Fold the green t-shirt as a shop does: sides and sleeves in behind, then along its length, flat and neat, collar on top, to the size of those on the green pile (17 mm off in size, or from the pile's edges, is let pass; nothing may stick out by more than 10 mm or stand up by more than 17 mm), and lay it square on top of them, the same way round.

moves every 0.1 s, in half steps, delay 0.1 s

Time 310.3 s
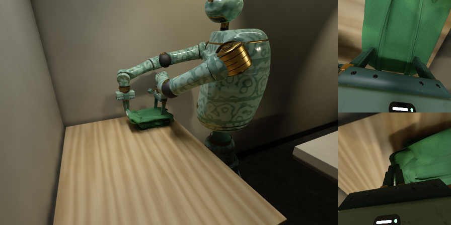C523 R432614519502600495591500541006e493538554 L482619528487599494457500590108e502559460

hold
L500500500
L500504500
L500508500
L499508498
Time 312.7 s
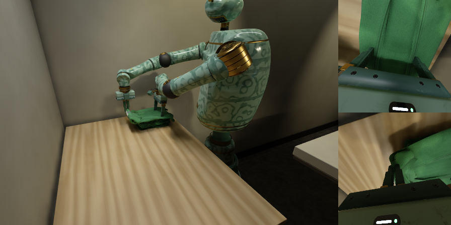C523 R432614519502600495591500541006e493538554 L482622528488599493457501590105e503560461

L500502500
L500502500500500500492
L500500500
hold
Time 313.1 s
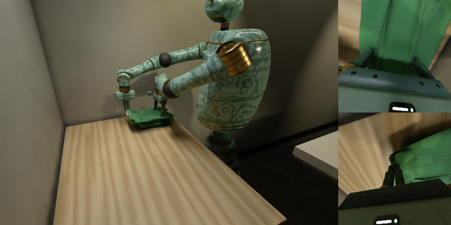C523 R432614519502600495591500541006e493538554 L482622528488599493457501590099e503560461

hold
L500502500501500502493
hold
hold
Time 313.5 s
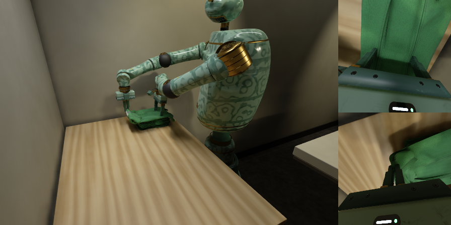C523 R432614519502600495591500541006e493538554 L482622528487599493457501590092e503560461

hold
L501500502500500500492
hold
L501502502
hold
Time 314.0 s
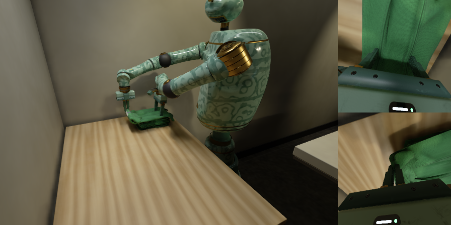C523 R432614519502600495591500541006e493538554 L482622528487599493457501590084e503559461

L500500500500500500494
hold
L500502500
hold
hold
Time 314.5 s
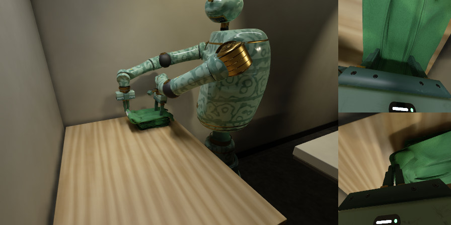C523 R432614519502600495591500541006e493538554 L482622528487599493457501590079e503559462

hold
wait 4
L500500500500500500496
hold
L501502502
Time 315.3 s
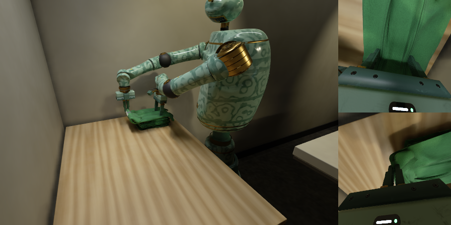C523 R432614519502600495591500541006e493538554 L481622528487599493457501590075e503559462

hold
L500500500500500500493
hold
hold
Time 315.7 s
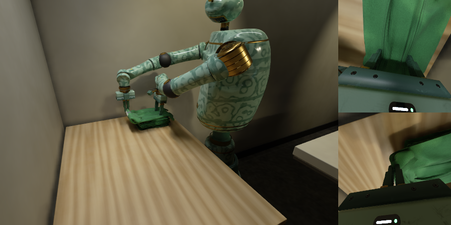C523 R432614519502600495591500541006e493538554 L481622528487599493457501590068e503559462

hold
L502500499502500499494
hold
L500502500
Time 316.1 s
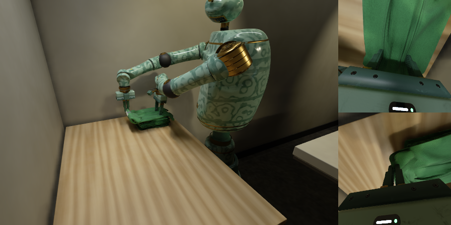C523 R432614519502600495591500541006e493538554 L481622528488599494457501590062e503559462

hold
L501500502500500500494
hold
hold
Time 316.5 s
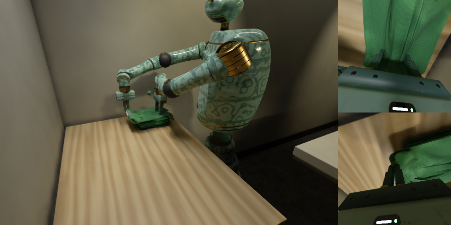C523 R432614519502600495591500541006e493538554 L481622528488599494457501590057e503559462

hold
L500500500501500502494
hold
hold
hold
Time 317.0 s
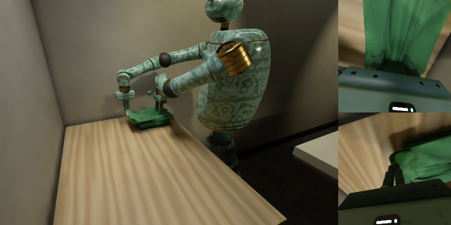C523 R432614519502600495591500541006e493538554 L481622529487599494457500590051e503559462

L500502500500500500494
hold
hold
L500500500
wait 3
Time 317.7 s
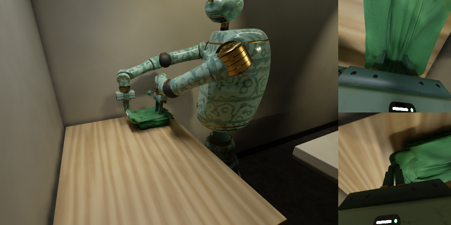C523 R432614519502600495591500541006e493538554 L481622529487599494457500590045e503559462

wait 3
L500486500500500500507
L499470498499500502516
L499452496
L499446496499500504500
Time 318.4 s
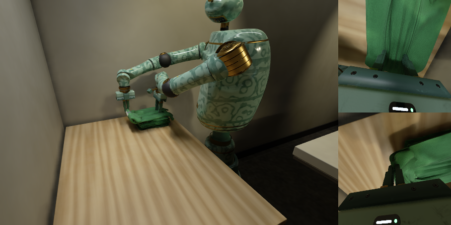C523 R432614519502600495591500541006e493538554 L481618528486599493457500590045e502558461

L499462498499500502500e475458498
L502486499e468440502
Le470430506
L502500499e475430508
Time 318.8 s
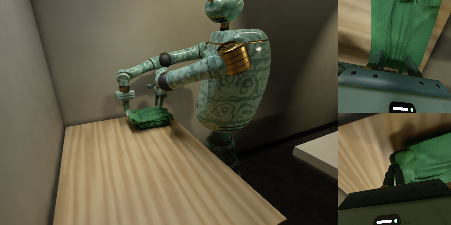C523 R432614519502600495591500541006e493538554 L481612528485599492457500590061e497551461

L502498499e483428515
Le490430517
L502498499e497430521
L499492498499500498512e500440516
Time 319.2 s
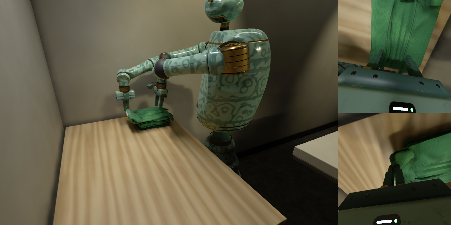C523 R432614519502600495591500541006e493538554 L481612528485599493457500590061e493532464

L496466493498500501500e495448503
L496450491499500502517
L498464492
hold
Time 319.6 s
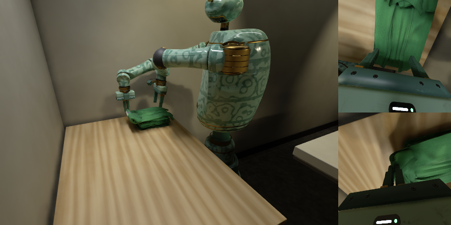C523 R432614519502600495591500541006e493538554 L480605527484598492457500590083e492525464

L502498499
hold
hold
L502506501
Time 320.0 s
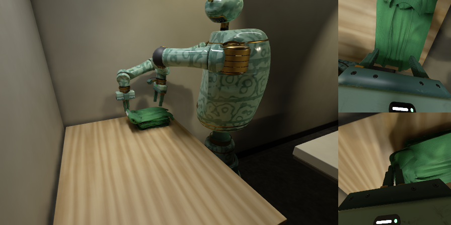C523 R432614519502600495591500541006e493538554 L480604527484598492457500590083e492524464

L507512504499500498500e502520501
L513518509501500498500e503534497
L513522511503500495500e504542499
L516528512503500495500e508540500
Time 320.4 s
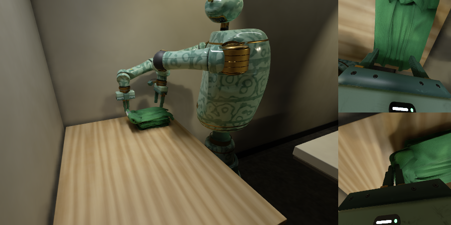C523 R432614519502600495591500541006e493538554 L482607528485599493457500590083e492527464

L518532514503500495500e511540503
L518530514503500495500
L518530514502500493500
L518528512502500493500e514538505
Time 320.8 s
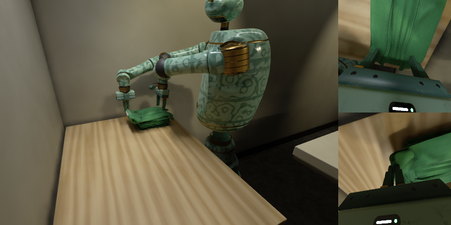C523 R432614519502600495591500541006e493538554 L485614531490599494457501590083e495535465

L516526512503500495503e515548500
L511520510503500497500e514544496
L508514506e512534497
L505508503502500499500
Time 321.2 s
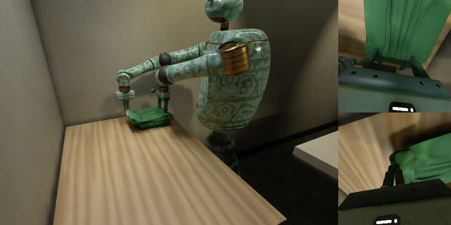C523 R432614519502600495591500541006e493538554 L488619533493600496457501590086e498544466

hold
hold
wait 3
L502500499
L502504499
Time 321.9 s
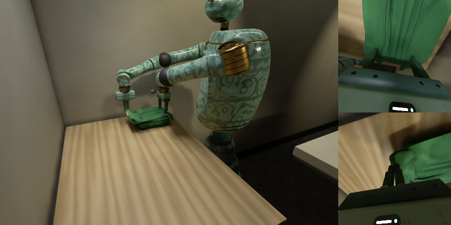C523 R432614519502600495591500541006e493538554 L488620533493600496457500590086e498546466

L500506500
L500506500e506514500
L502504499500500500497e506516500
L502506499500500500509e506514500
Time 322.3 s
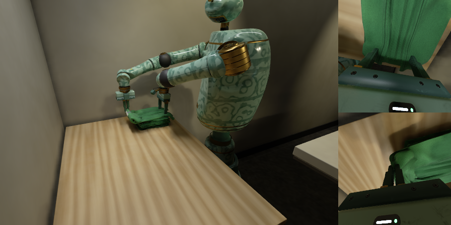C523 R432614519502600495591500541006e493538554 L488621533494600496457501590083e499548466

L500506500e506512500
L501506502e506512500
L502506499e504512501
L500498500e500498500
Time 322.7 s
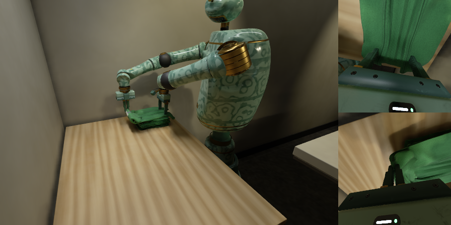C523 R432614519502600495591500541006e493538554 L488622533494600496457501590085e500550466

L500498500
hold
hold
hold
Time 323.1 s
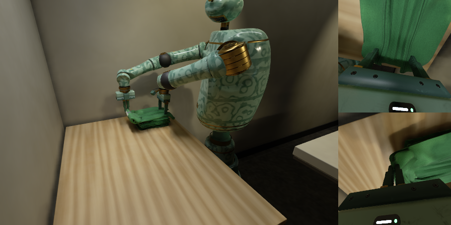C523 R432614519502600495591500541006e493538554 L488622533493600496457501590085e500550466

hold
hold
hold
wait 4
L502500499500500500493
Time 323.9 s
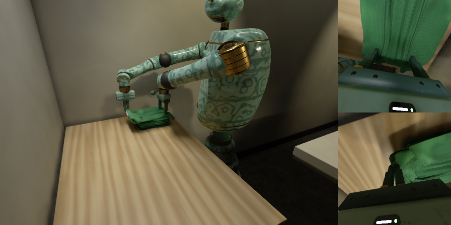C523 R432614519502600495591500541006e493538554 L488622533493600496457501590085e500550466

L503500497
L503500495500500500495
L503500495
L503502495500500500494
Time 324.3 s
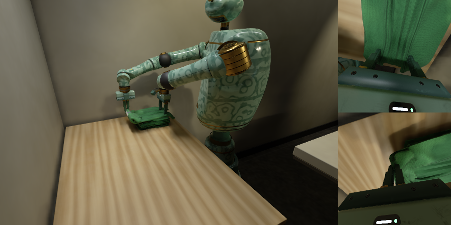C523 R432614519502600495591500541006e493538554 L489622533494600496457501590073e500550465

L503500495
L503500495499500498495
L503500495
L503502495500500500494
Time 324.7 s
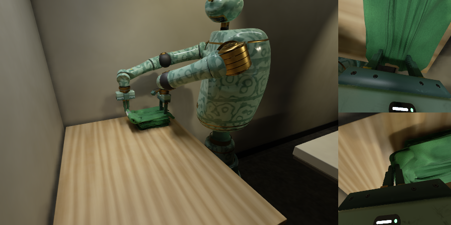C523 R432614519502600495591500541006e493538554 L489622532494600496457501590062e499550464

L502500493
L502500493500500500494
L503500495
L503500495500500500494
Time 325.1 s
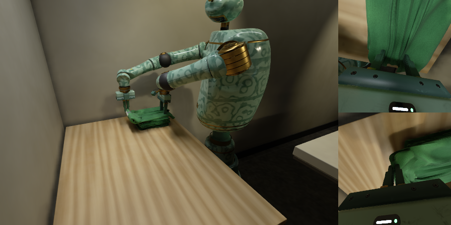C523 R432614519502600495591500541006e493538554 L489622531494600496457501590051e499550463

L503500495
L503502495
hold
hold
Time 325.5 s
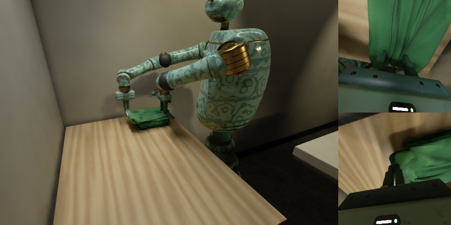C523 R432614519502600495591500541006e493538554 L490622530494600497457500590045e498550462

hold
L502486499
L501472498
L501462498
L501464498500500500503
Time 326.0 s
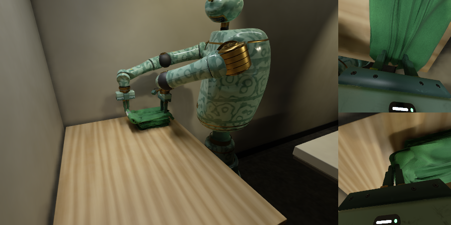C523 R432614519502600495591500541006e493538554 L490619530494600497457501590045e497549461

L501470496505500503500
L500476492512500505500
L498478484516500506500
L496480478518500506503
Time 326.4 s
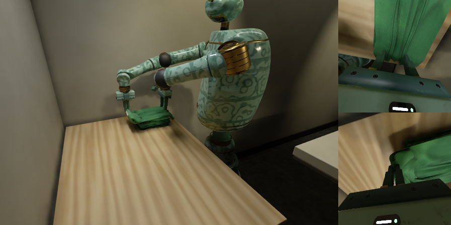C523 R432614519502600495591500541006e493538554 L490613529492600500457496590048e494546457

L494480470520500507500
L493478465521502509500
L491480459523502510500
L488482454525500510504
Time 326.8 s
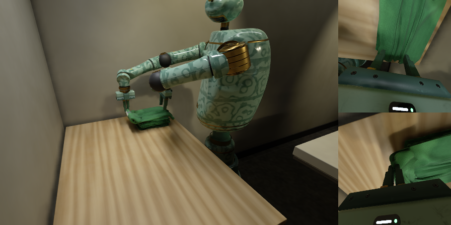C523 R432614519502600495591500541006e493538554 L489609523486598515458481589051e488546444

L485484444527500509500
L481486437528502511503
L476492432528502511500
L474494430530500511500
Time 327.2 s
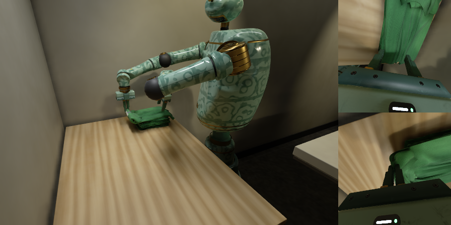C523 R432614519502600495591500541006e493538554 L485605511478591536462458583058e487551417

L471496427530500513500
L466500426530502513505
L462504427530502513500
L461506430532502512500
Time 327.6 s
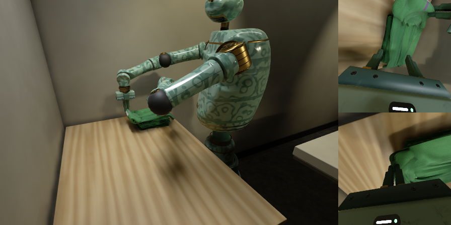C523 R432614519502600495591500541006e493538554 L480604497471581552466441573063e493554397

L461508436530500513500
L460508440530500513504
L457510447528502511500
L459512455528502511500
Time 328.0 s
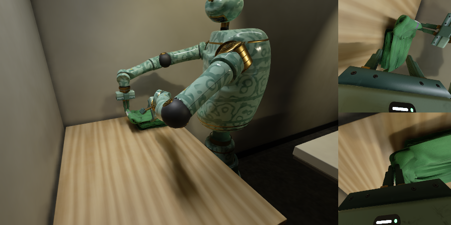C523 R432614519502600495591500541006e493538554 L471606484465565568473424559067e506555377

L460512465525500510500
L461512471523500510504
L463510477521500509500
L467510484520500507500
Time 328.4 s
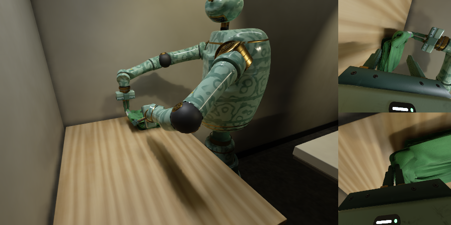C523 R432614519502600495591500541006e493538554 L463608476461549578480413544071e512555371

L470510489518500506500
L474508494516500506500
L485504498
hold
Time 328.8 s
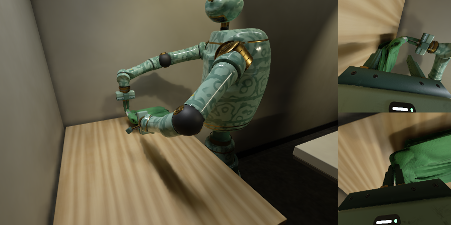C523 R432614519502600495591500541006e493538554 L456610473460536584484407532071e513558372

L500498500
hold
L500500500501500502500
L498500501500502506500
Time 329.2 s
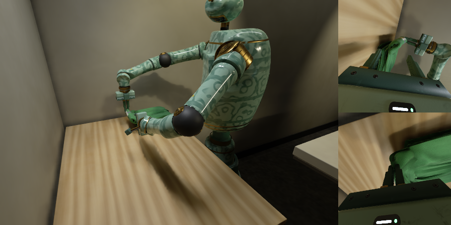C523 R432614519502600495591500541006e493538554 L456611473459535585485406531071e513558372

L499500502497504511500
L497498503496504516500
L497500503495506520500
L497500503495506522500
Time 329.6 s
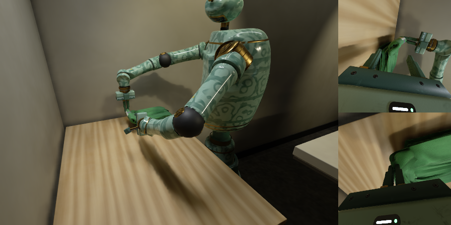C523 R432614519502600495591500541006e493538554 L455611473459533585494406534071e514560373

L495500503494506524500
L493500506492506525500
L492498508492508527500
L493500512493508529500
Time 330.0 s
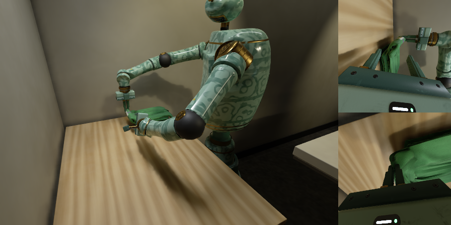C523 R432614519502600495591500541006e493538554 L454611474458530585512408538071e515562374

L493500512493508529500
L492500517492508531500
L490502519492508531500
L490504523492508531500
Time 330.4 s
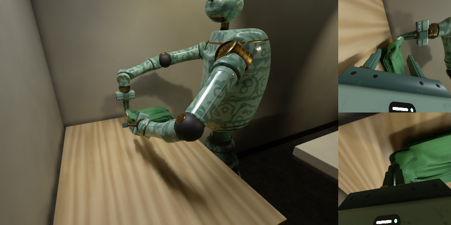C523 R432614519502600495591500541006e493538554 L451611478457525587537417542071e515567378

L488502526492508531500
L487502528493508529500
L487504530494508526497
L486506533496506517497
